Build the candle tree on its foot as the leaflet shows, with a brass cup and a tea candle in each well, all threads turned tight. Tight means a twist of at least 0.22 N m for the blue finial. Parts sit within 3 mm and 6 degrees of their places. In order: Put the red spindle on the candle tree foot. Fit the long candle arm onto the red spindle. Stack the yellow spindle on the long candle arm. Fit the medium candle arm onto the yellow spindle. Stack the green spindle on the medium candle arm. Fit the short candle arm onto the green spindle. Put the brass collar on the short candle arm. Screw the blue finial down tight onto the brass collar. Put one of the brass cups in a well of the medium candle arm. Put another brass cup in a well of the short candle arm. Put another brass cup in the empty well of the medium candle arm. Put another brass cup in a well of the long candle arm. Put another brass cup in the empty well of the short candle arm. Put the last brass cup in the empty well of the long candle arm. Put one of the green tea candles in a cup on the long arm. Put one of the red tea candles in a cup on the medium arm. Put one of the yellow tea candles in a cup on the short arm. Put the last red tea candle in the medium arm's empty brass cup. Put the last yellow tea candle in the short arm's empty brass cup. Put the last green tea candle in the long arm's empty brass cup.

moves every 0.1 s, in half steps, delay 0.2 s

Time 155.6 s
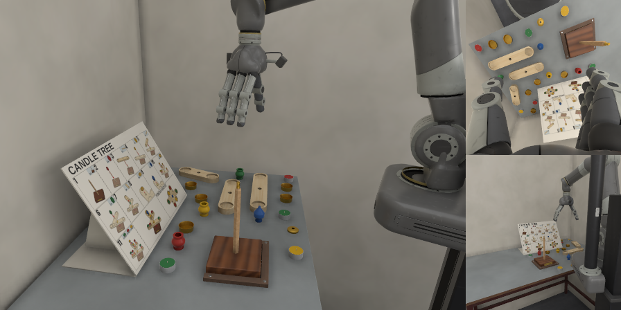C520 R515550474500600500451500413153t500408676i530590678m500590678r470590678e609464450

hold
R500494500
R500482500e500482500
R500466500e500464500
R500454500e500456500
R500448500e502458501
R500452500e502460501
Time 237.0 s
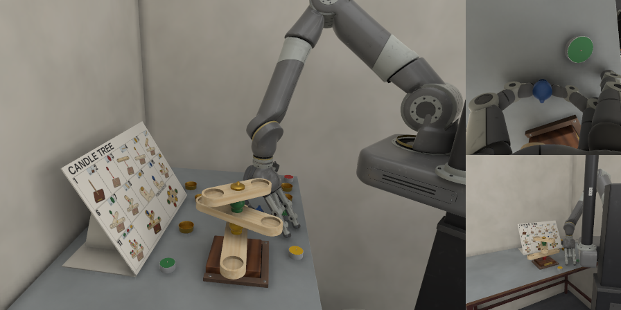C520 R528633472500600500580500440027t500472657i530610668m500522659r470610668e570478499

R493412481498494499500t500511495i500493504m500482491r500492504e554456500
R489406469500490500500i500496502m500483492r500495502e551456491
R486406458500486500500t500510496r500497501
R482408450500484500500t500509496i500498501m500484493r500496501
R479410447499482497500
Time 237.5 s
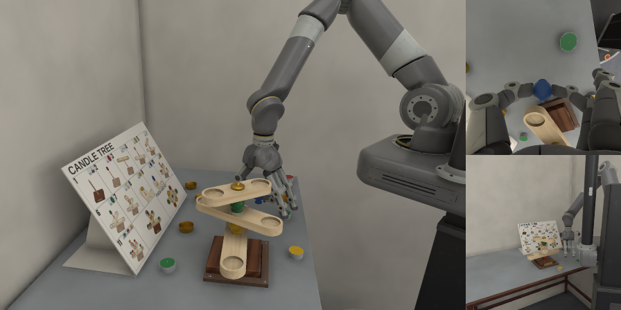C520 R527613468500600500583501444027t500472657i530599675m500522660r470598675e582468498

R476412442499480497500i500498501m500485493
R475414440498480499500
R475420434500480500500
R472426428500478500500t500508496i500499500
R466434420498474499500m500486493
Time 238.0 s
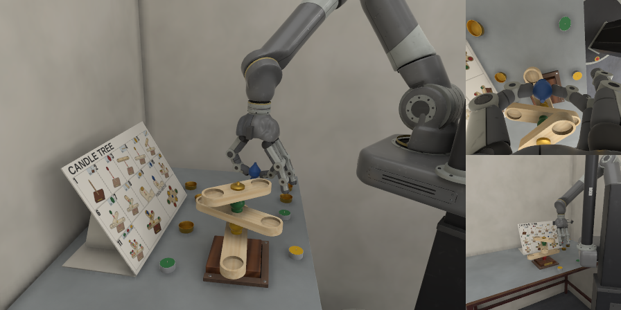C520 R521588453500600500591500459027t500472657i530597676m500522660r470594676e590459490

R465446416499474497500i500499500
R469464417501474498500t500509496i500498500
R472480427500474500500
R479496447499476502500m500485493
R486508471499478502500
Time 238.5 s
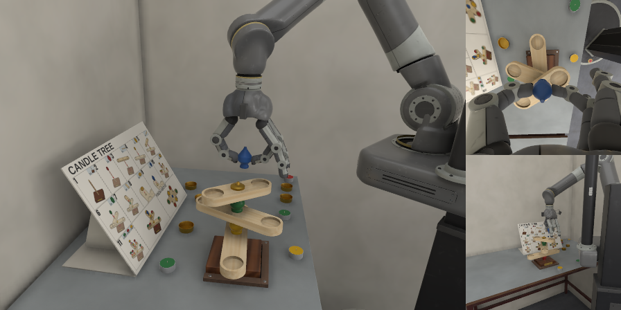C520 R512572432501600500598500482027t500472657i530595676m500522660r470594676e584459483

R494518486498486499500
R500522494498494499500
R501516498
hold
R499498502499500502500
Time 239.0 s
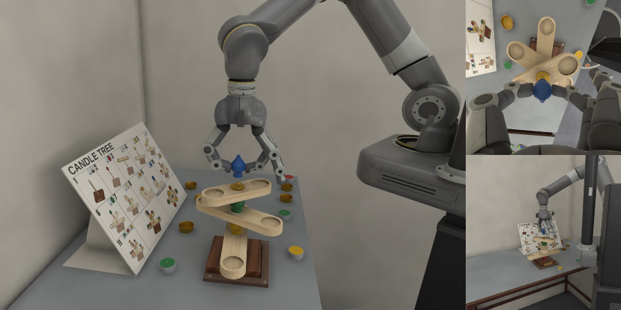C520 R509574423501600500600499498027t500472657i530594676m500522660r470594676e577463481

R499498502
hold
hold
hold
R502506501
R502512501
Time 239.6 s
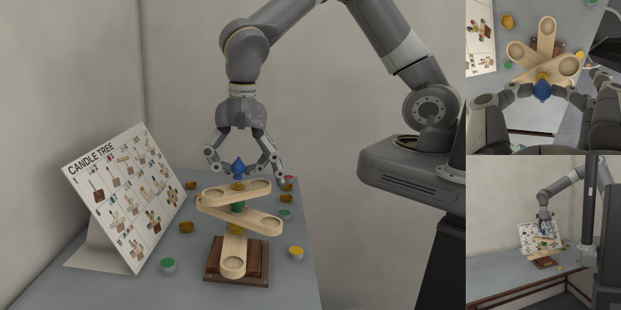C520 R509575423500600500600500499027t500472657i530594676m500522660r470594676e577463481

R502514501
R500514500
R500508500
hold
hold
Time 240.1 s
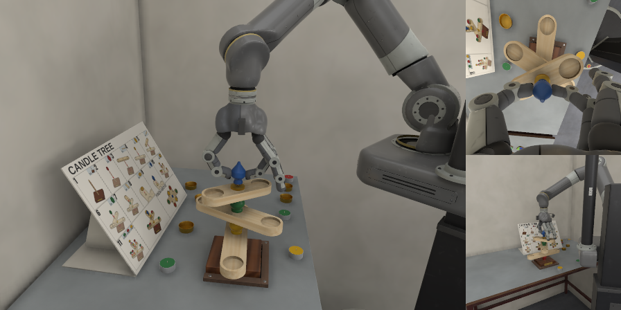C520 R509578423500600500600500498027t500472657i530594676m500522660r470594676e576464482

R499500502500524500500
R498500499500552500500
R498500499500578500500e514478460
R497500501500596500500
R497500501500604500500t500510496m500484492
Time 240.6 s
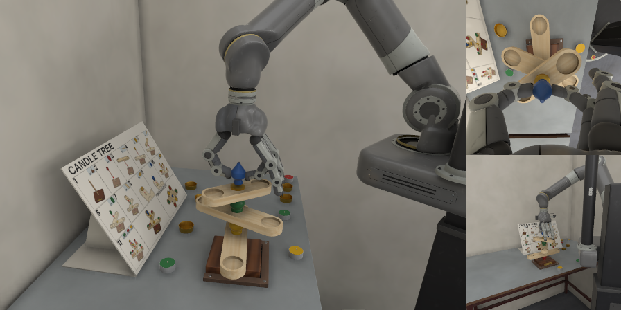C520 R509578423500600500596500472027t500472657i530594676m500522660r470594676e576463480

R497500501500606500500
R499500502500606500500
R500500500500604500500
R499500502500604500500
R499500502500606500500
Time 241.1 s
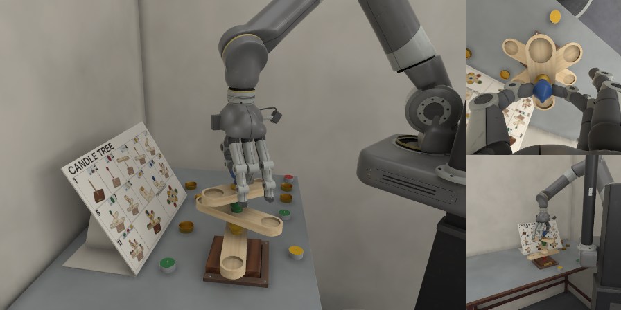C520 R509578423500600500528500404027t500472657i530594676m500523660r470594676e579458470

R499500502500604500500
R499500502500604500500
R499500502500604500500
R499500502500604500500
R499500502502604501500
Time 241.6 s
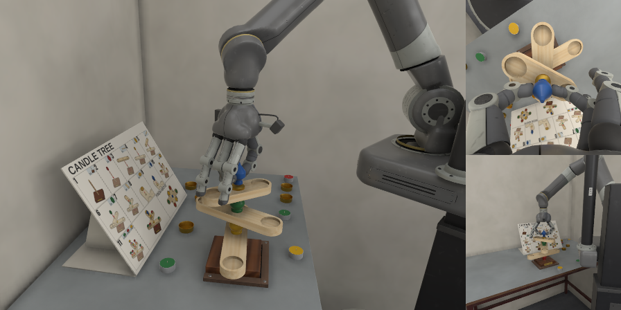C520 R509578423500600500433500426027t500472657i530594676m500522660r470594676e582456462

R501500503502604501500
R501500503500604500500
R501500503500604500500
R502500501500602500500
R502500501499604502500
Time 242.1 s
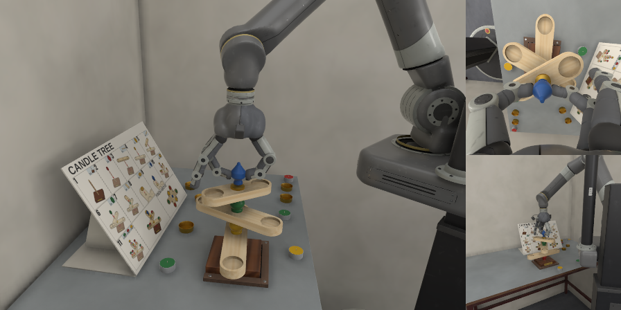C520 R508578423500600500402500517027t500472657i530594676m500522660r470594676e584454456

R502500501500604500500
R500500500500602500500
R500500500500600500500
R502500501500600500500
R500500500500600500500
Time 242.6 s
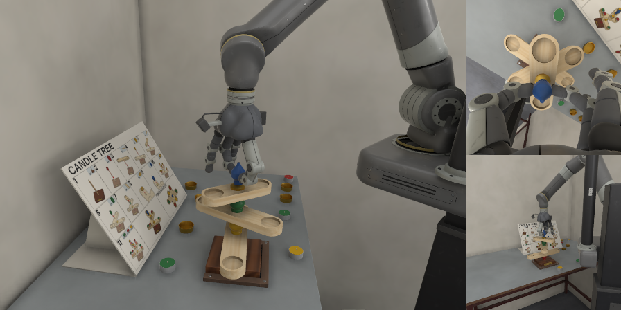C520 R509578424500600500462500592027t500472657i530594676m500522660r470594676e586453450

R500500500500600500500
R500500500500600500500
R500500500500598500500
R500500500502592501500
R500500500502576501500
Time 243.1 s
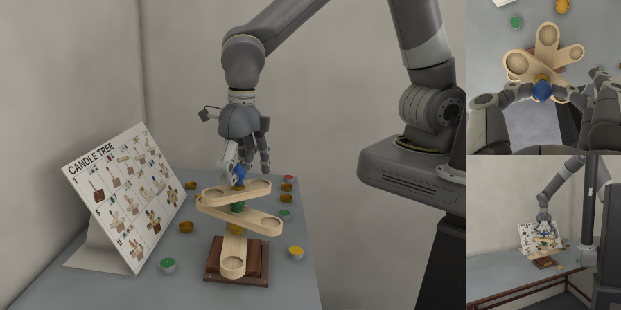C520 R509578423500600500555500584027t500472657i530594676m500522660r470594676e587453445

R500500500500554500500
R499500502500526500500
hold
hold
Rt500508497m500486494
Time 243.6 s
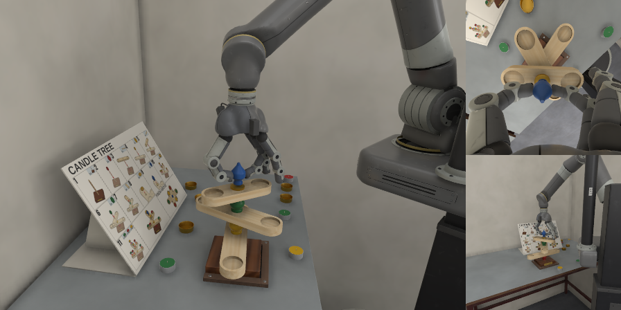C520 R509578423500600500589500545027t500472657i530594676m500522660r470594676e588453442

R499500502500494500500t500503499m500494498
R499498502500474500500t500499500m500500501
R499500502500450500500t500498500m500501500
R499500502498426499500t500497500m500503500
R500500500498408499500t500496500m500503499
R500500500500402500500i500502499m500504499r500502499
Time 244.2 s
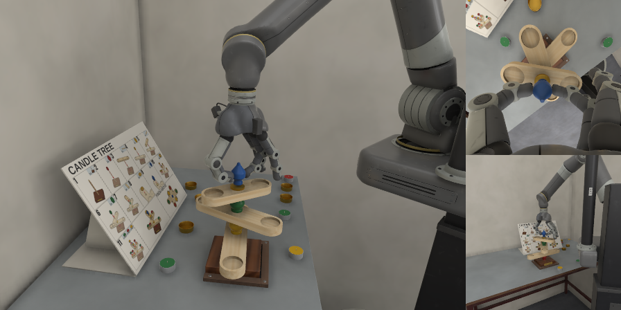C520 R509578423500600501578500562031t500470658i530594676m500524661r470594676e588453443

R500500500500400500500t500499500i500507497r500507497
R498500499500400500500t500501500i500515492m500502500r500515492
R497500501500400500500i500522487r500521488
R500500500500400500500i500519488r500519488
R500500500498400499500i500515490r500515489
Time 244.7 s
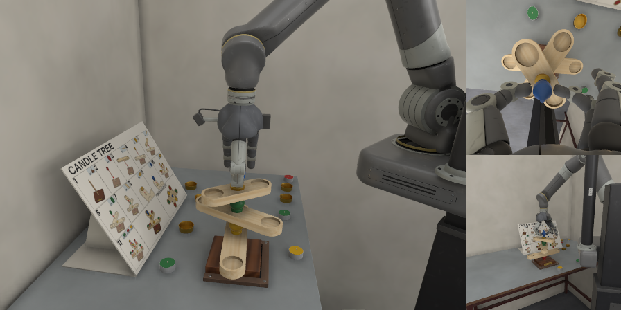C520 R509578424500600500496500600038t500468658i530601673m500528660r470601673e586453447

R500500500500398500500i500508493r500509493
R500498500500396500500i500505496
R501498498500396500500r500503498
R501500498500396500500r500501499e489504528
R500502500501396498500
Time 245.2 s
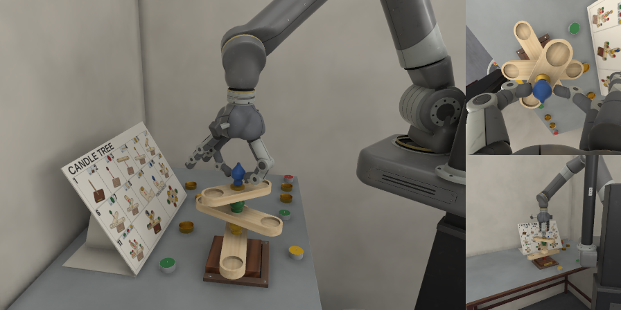C520 R509578423500600500414500551037t500468658i530623658m500528660r470623658e585453452

R499500502501398498500
R501498498500398500500
R501500498500396500500
R502500501500396500500
R500500500500396500500
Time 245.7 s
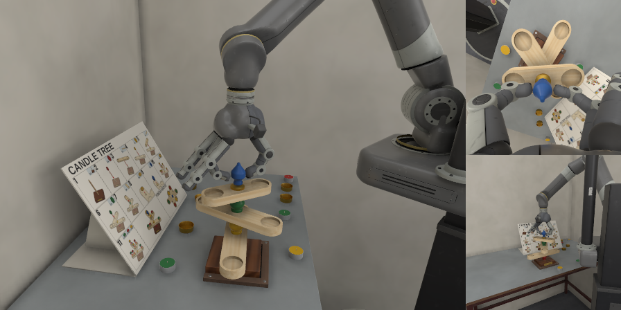C520 R508578423500600500411500455037t500468658i530624657m500528660r470624657e583454459

R502500501500396500500
R502500501501396498500
R502500501501396498500
R500500500500398500500
R502500501500398500500
